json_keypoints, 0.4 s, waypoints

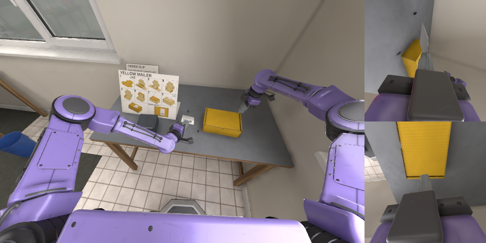R 634 -326 171, 1 14 -99, 100 -3 0, 0. L 557 -4 135, 85 -43 -31, 27 -16 95, 0. Base. Camera 126 3 695, 62 2 -79, 4 -100 0
{"right": {"points": [632.7, -342.8, 289.7, 623.8, -325.7, 170.8, 643.8, -326.3, 170.9]}, "left": {"points": [455.0, 47.9, 171.8, 559.2, -5.7, 144.1, 553.8, -2.4, 124.9]}, "base": [0.0, 0.0, 0.000]}

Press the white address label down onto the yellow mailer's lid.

{"right": {"points": [632.7, -343.2, 289.3, 623.6, -325.9, 170.5, 643.9, -326.6, 170.6]}, "left": {"points": [483.2, -114.7, 163.0, 585.5, -175.9, 146.2, 582.0, -173.2, 126.7]}, "base": [-0.2, 0.0, 0.000]}
